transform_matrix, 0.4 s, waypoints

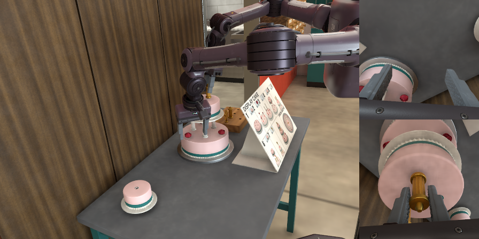R 582 -173 289, 18 18 -97, -71 71 0, 25. L 570 154 238, 13 -23 -97, 87 50 0, 77. Base. Camera 317 1022 696, 30 -86 -40, -95 -28 -10
right matrix: -0.684 -0.708 0.179 0.582 -0.684 0.707 0.180 -0.173 -0.254 0.001 -0.967 0.289; gripper: 0.025
left matrix: -0.481 0.867 0.129 0.570 0.837 0.498 -0.226 0.154 -0.260 -0.001 -0.966 0.238; gripper: 0.077
base: 0.000 0.000 0.000

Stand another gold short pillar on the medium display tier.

right matrix: -0.683 -0.707 0.181 0.583 -0.684 0.707 0.181 -0.173 -0.256 -0.001 -0.967 0.285; gripper: 0.044
left matrix: -0.481 0.867 0.129 0.570 0.837 0.498 -0.225 0.155 -0.260 0.000 -0.966 0.238
